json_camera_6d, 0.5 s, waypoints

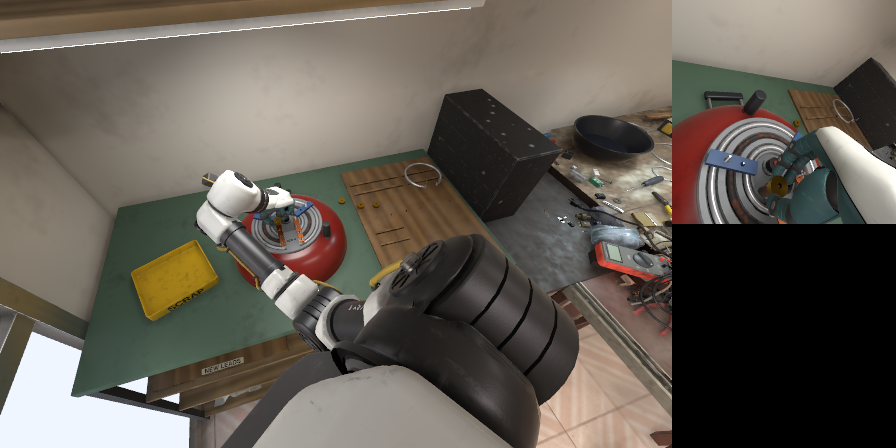R -162 -14 766, 0 63 77, 52 -66 54, 17, tips 16 29 124, 24 62 125, 6 62 125, -10 40 61, -21 40 55. Base. Head -51 51. Camera 732, 0 -63 -78
{"arm": {"position": [-0.162, -0.014, 0.766], "rotation": [-0.856, -0.398, 0.329, 0.516, -0.664, 0.541], "gripper": 0.017, "thumb": [0.016, 0.029, 0.124], "index": [0.024, 0.062, 0.125], "middle": [0.006, 0.062, 0.125], "ring": [-0.010, 0.040, 0.061], "little": [-0.021, 0.040, 0.055]}, "base": [0.000, 0.000, 0.000], "head": [-0.890, 0.888]}

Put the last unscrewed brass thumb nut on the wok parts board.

{"arm": {"position": [-0.161, -0.014, 0.765], "rotation": [-0.871, 0.386, -0.305, -0.492, -0.676, 0.548], "gripper": 0.002, "thumb": [0.015, 0.045, 0.119], "index": [0.023, 0.055, 0.123], "middle": [0.006, 0.056, 0.122], "ring": [-0.010, 0.042, 0.056], "little": [-0.021, 0.041, 0.052]}, "base": [0.000, 0.000, 0.001], "head": [-0.890, 0.888]}
